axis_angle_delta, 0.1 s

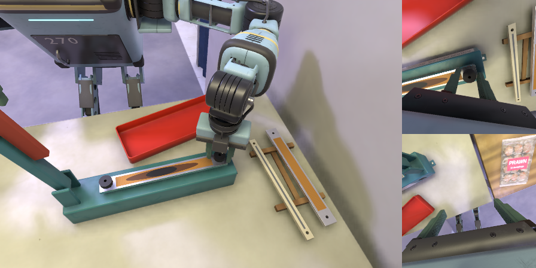R 464 -115 242, 0 0 -100, 0 -100 0, 110. L 537 406 104, 0 1 -100, 29 96 1, 38. Base. Camera 874 311 636, -60 8 -79, 8 100 4

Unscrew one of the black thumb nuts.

right position: 0.0 0.0 0.0
left rotation: 0.00 0.00 1.00 0.5; gripper: 0.0
base: 0.0 0.0 0.0
